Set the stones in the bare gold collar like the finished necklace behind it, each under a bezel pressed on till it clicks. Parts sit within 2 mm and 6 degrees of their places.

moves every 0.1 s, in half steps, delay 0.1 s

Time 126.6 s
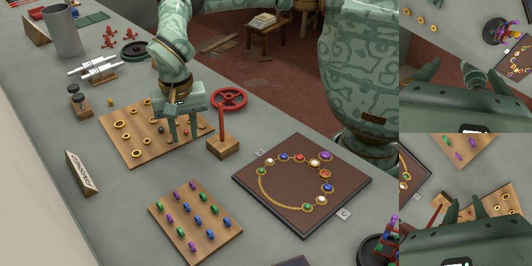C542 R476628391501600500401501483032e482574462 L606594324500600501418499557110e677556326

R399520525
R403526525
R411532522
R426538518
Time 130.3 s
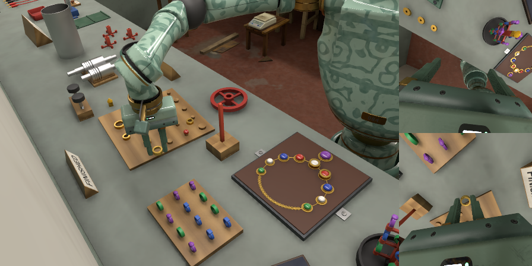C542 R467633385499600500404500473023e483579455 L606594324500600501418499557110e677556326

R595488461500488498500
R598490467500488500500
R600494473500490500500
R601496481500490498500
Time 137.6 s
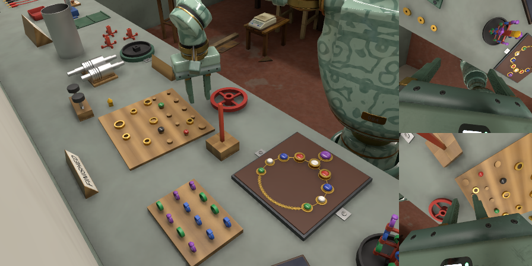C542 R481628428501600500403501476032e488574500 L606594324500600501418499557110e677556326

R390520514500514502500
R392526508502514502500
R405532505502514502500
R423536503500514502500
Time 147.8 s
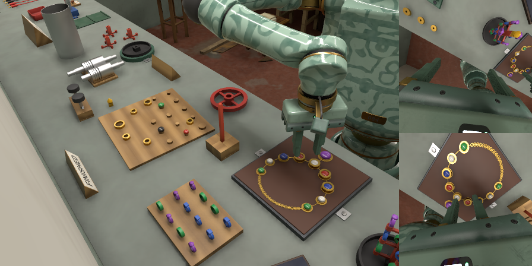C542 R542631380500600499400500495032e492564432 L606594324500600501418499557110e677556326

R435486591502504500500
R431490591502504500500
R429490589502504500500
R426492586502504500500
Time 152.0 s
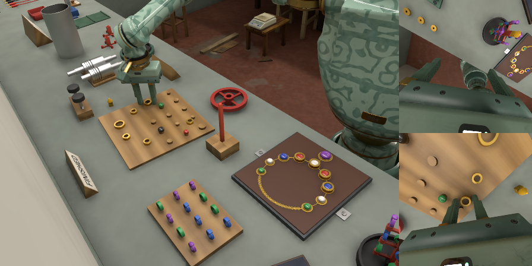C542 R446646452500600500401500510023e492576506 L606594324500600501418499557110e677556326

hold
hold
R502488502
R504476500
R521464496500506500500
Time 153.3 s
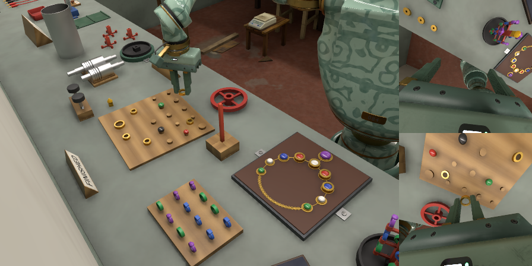C542 R477632443499600500406499535023e496575514 L606594324500600501418499557110e677556326

R594494454500520498500
R591496446498522498500
R589498442498522498500
R586500435500522498500e461494419
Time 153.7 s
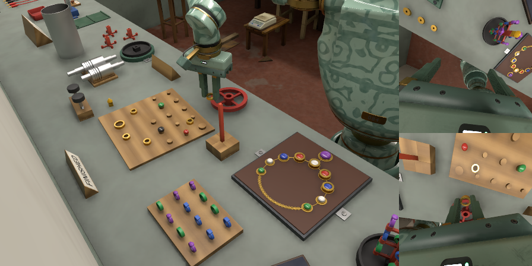C542 R499631432499600500414499551023e490575503 L606594324500600501418499557110e677556326

R580502431500522498500e463488403
R575502426500522500500e466484393
R571502424498522500500
R568504419498522498500
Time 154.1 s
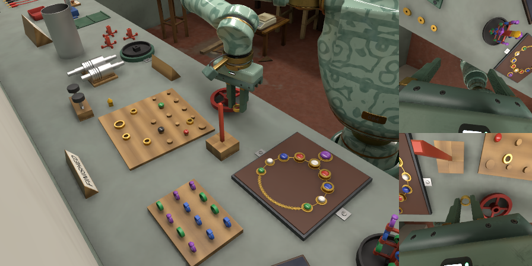C542 R513632419499600501422499563023e484573487 L606595324500600501418499557110e677556326

R564504415498522498500
R562506414498522498500
R558508414498520500500
R554512418498520500500
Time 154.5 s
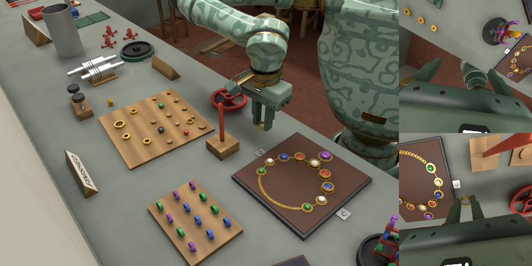C542 R526633401500600501434499575023e483570461 L606594324500600501418499557110e677556326

R547516427498522500500
R532520449498518498500
R517522472498514498500
R507520489
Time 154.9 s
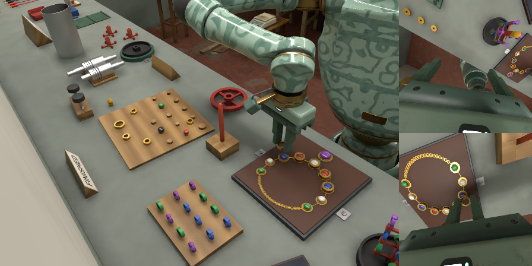C542 R534637387500600500446500584023e487571441 L606594324500600501418499557110e677556326

R502514496
hold
R500502500
hold
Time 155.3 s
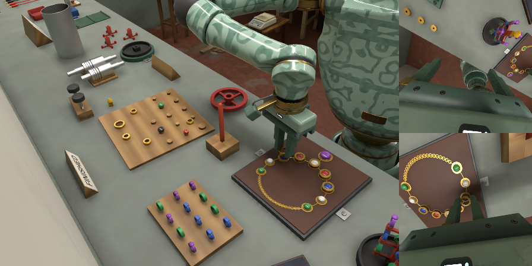C542 R535639387500600500446500584023e487572441 L606594324500600501418499557110e677556326

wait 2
R502506502
R502514502
R502516500
R502514500
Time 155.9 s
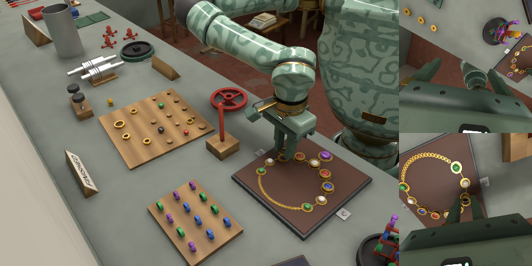C542 R535641387500600500446500584023e487573440 L606594324500600501418499557110e677556326

R502514500
R500514502
R500516502
R500520502
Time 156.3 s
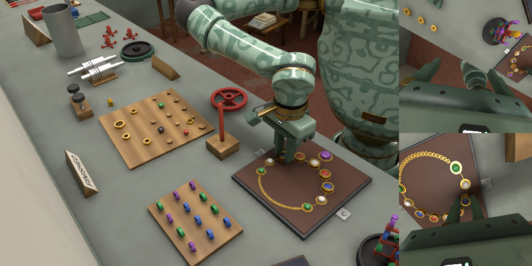C542 R535643387500600500446500584023e488575440 L606594324500600501418499557110e677556326

R500522502
R500522502
hold
R500518502
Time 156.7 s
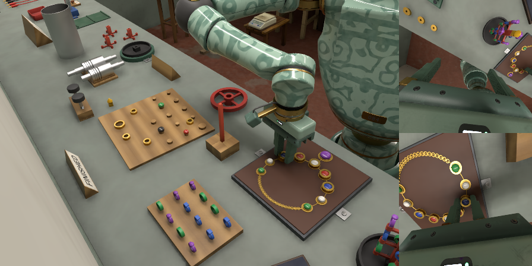C542 R535644387500600499446501584023e488576440 L606594324500600501418499557110e677556326

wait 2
R500512502
R500506502
R502502502
R502500502
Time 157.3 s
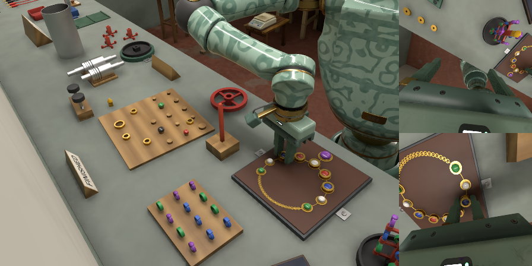C542 R535644387500600500446500584023e488575440 L606594324500600501418499557110e677556326

hold
hold
R500500500500502500510
R500500500500502500507
R500500500500500500500
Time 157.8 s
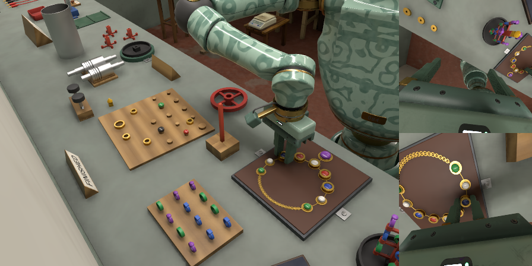C542 R535644387500600500447500585032e488575440 L606594324500600501418499557110e677556326

hold
R502494502
R502484502
R500480500
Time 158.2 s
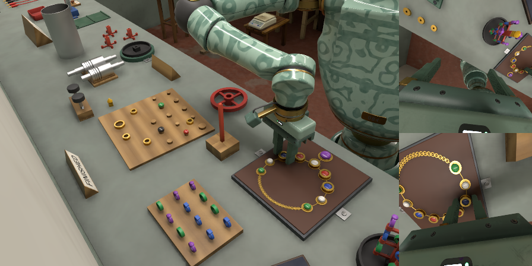C542 R535643387500600500447500585030e488575440 L606594324500600501418499557110e677556326

R500484500
hold
hold
R500498500
hold
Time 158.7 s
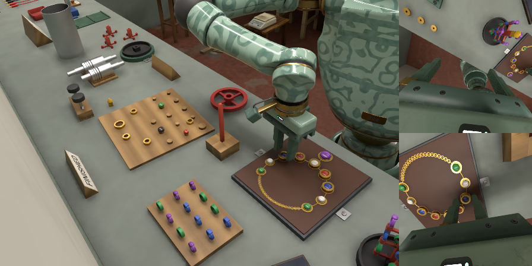C542 R535641387500600500447500585030e488573440 L606594324500600501418499557110e677556326

hold
R500500502500500500484
hold
hold
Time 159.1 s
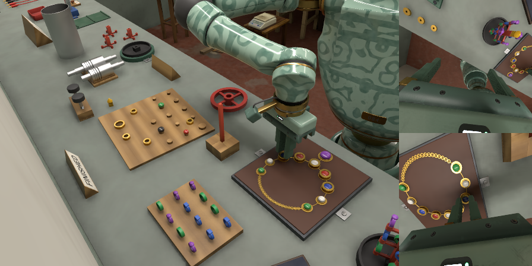C542 R535641387500600500447500585014e488573440 L606594324500600501418499557110e677556326

hold
R502502500
R500508500
R500514502
R500518502
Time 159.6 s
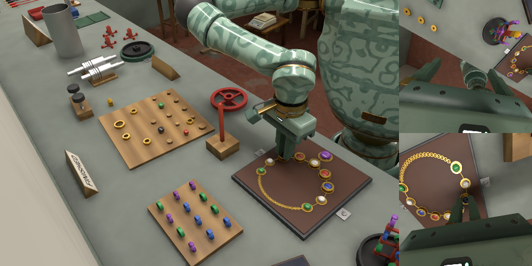C542 R535642387500600500447500585014e488573440 L606594324500600501418499557110e677556326

R500522502
R500526502
R500526502
hold
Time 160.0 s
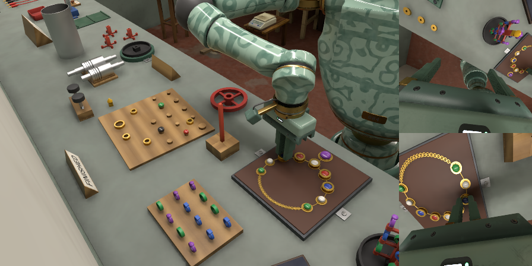C542 R535642387500600499447500585014e488574440 L606594324500600501418499557110e677556326

R500518502
R502508502
R502500502
R502490502
R502486502
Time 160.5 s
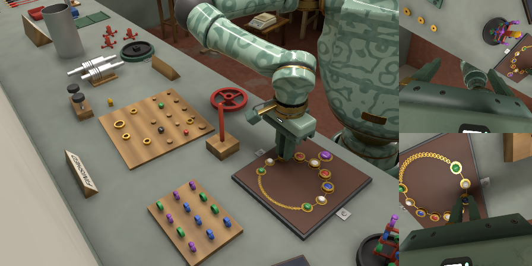C542 R535642387500600500447500585014e488574440 L606595324500600501418499557110e677556326

hold
R500496500
hold
hold
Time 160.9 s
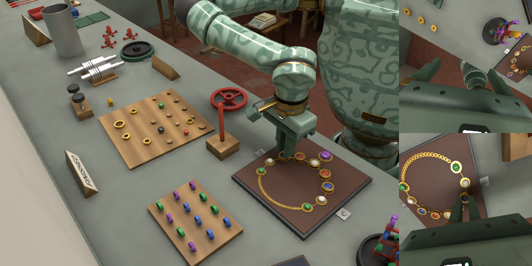C542 R535640387500600500447500585014e488572440 L606594324500600501418499557110e677556326

hold
R495482507500494500514
R488464517500490500500
R476454535500484500500
R461454556500482500500
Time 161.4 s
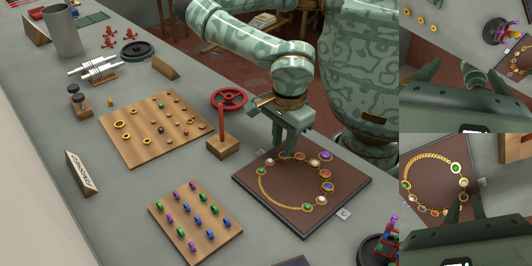C542 R533635389500600500442500582028e486569446 L606594324500600501418499557110e677556326

R448460569500480500500
R439468576502480500500
R431478575502480500500
R425486572502480500500
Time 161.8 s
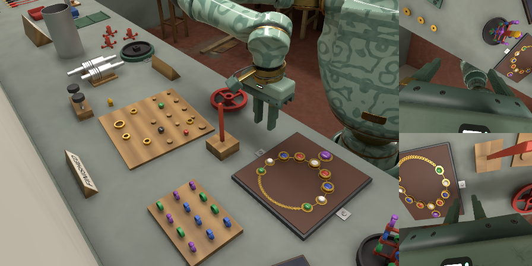C542 R523628402500600499432501574028e483567462 L606594324500600501418499557110e677556326

R420494569502478500500
R414498563502478502500
R409500554502480502500
R406502548502480500500
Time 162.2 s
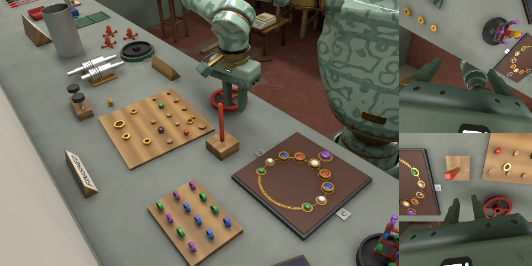C542 R507626416500600499422501562028e484570484 L606594324500600501418499557110e677556326

R405512541502480500500
R407526536500480502500
R422544527500480502500
R439556519502480502500
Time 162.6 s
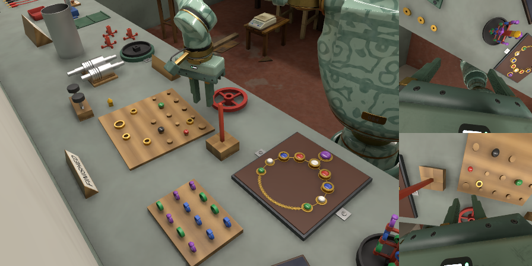C542 R485630425500600499412501548028e488574498 L606594324500600501418499557110e677556326

R464554512502482502500
R485542506500486502500
R498528502
R500516500500498500500
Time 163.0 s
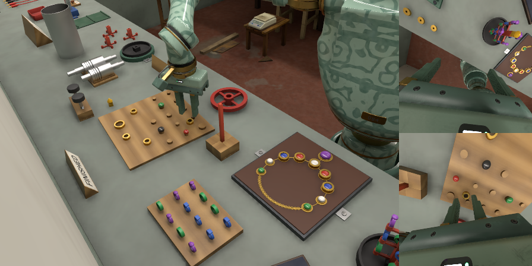C542 R479639427500600500408500538028e488576498 L606594324500600501418499557110e677556326

hold
R500502500
hold
hold
